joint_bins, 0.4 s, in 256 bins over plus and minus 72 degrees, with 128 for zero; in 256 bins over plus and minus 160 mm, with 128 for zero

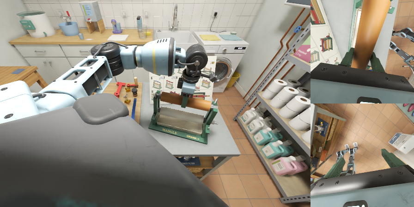R joints 14 116 21 131 121 -85 46, 307 -344 328, -1 0 -100, 0 -100 0, 110. L joints 105 44 -85 98 -91 93 -8, 501 231 190, -1 0 -100, -89 -46 1, 48. Torso joints 473. Base. Head 45 46. Camera 126 57 574, 50 49 -72, 70 -71 0

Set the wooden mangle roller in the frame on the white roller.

128 128 128 128 128 128 128 255 121 128 125 127 122 121 128 87 128 128 128 128 128 128
